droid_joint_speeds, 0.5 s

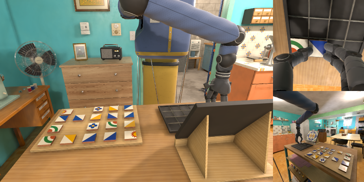R joints 88 -10 -110 98 -71 -5 4, 519 290 905, 1 0 -100, -97 -25 -1, 28, tips 0 -26 177, 15 24 178, -15 24 178. Torso joints 830. Camera 1231 0 1296, -91 -15 -39, -16 99 -2

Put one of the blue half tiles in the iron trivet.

[-0.03, -0.01, -0.02, -0.02, 0.02, -0.02, -0.02, 0.91, 0.000, 0.000, 0.000, 0.000, 0.000, 0.000, 0.000, 0.000, 0.000, 0.000]
